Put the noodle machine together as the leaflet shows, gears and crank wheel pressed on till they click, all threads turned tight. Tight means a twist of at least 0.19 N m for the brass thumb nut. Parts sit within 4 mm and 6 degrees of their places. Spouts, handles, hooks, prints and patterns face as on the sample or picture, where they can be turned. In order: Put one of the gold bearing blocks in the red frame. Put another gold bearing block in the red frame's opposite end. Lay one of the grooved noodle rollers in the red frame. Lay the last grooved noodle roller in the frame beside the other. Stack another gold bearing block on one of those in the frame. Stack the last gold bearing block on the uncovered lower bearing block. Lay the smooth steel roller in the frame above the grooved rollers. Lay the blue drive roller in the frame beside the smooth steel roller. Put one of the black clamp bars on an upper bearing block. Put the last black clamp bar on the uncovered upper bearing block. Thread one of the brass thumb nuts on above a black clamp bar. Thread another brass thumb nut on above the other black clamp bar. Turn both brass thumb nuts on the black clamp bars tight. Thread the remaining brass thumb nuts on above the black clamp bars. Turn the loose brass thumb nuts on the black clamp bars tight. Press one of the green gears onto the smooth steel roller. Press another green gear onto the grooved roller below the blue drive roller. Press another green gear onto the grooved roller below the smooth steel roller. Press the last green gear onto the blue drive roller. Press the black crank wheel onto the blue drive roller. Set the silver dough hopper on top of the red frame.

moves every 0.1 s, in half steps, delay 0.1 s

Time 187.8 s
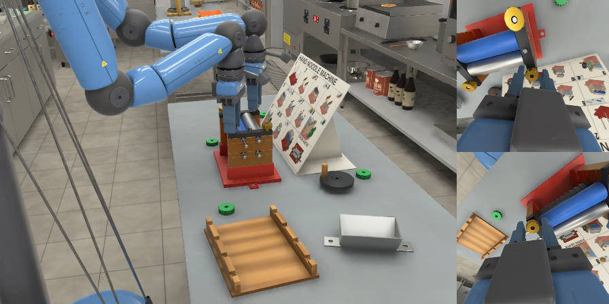C525 R500613523499600500526500597035e438570475 L516613564500600500526500597030e436554563

L501498502500500500500
R500500500
R500500500500508500500 L499498503500508500500
R500500500500548500500 L499498503500548500500
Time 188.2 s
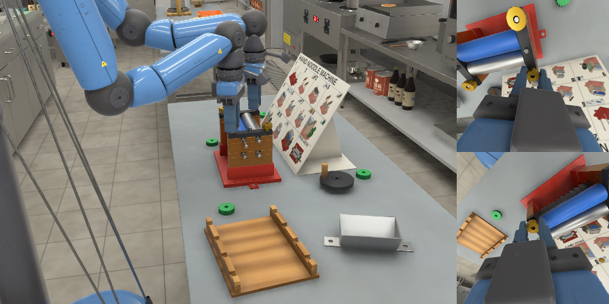C525 R500613523500600500526500596026e438570475 L516613564500600500527500596026e436554563

R500500500500590500500 L501500502500590500500
R500500500499610498500 L501500502500610500500
R500500500500614500500 L499500503500616500500
R500500500500614500500 L499500503500616500500
